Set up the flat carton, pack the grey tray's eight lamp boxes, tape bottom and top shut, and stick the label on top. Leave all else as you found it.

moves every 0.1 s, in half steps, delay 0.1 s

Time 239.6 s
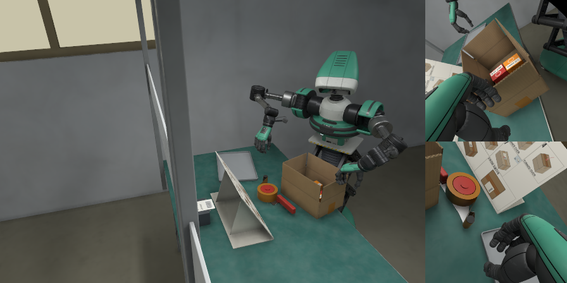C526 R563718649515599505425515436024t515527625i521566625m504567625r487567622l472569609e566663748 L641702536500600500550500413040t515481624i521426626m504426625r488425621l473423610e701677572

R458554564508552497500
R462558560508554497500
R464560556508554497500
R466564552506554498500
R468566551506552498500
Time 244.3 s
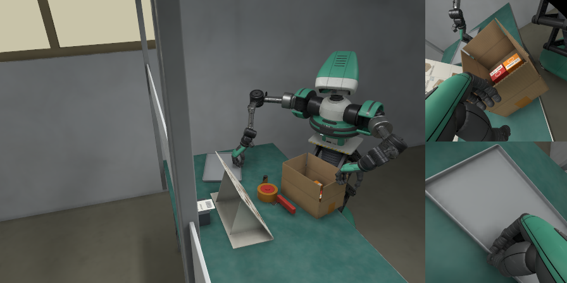C526 R526753665521598503403521489000t516541624i518554625m503552624r488548621l473551609e563670743 L641702536500600500550500413040t515481624i521426626m504426625r488425621l473423610e701677572

R414500489501492502500
R416500487501492502500
R416500487500492500500
R416500487498494501500t500535481m501495497r500498499
R419500488498494501500
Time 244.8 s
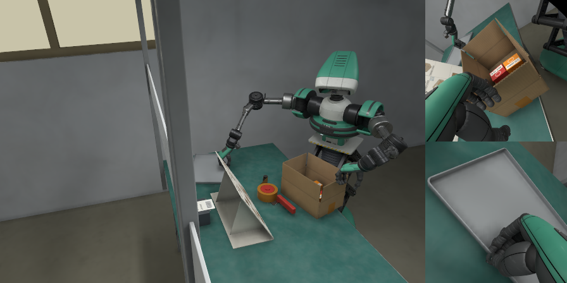C526 R506753663521598504404522483000t517541624i520554625m503551624r488547620l472551609e561671734 L641702536500600500550500413040t515481624i521426626m504426625r488425621l473423610e701677572

R426500490498494501500
R434500492500494500500
R442500493501494502500
R452502493
R470502497498498501500t498535481
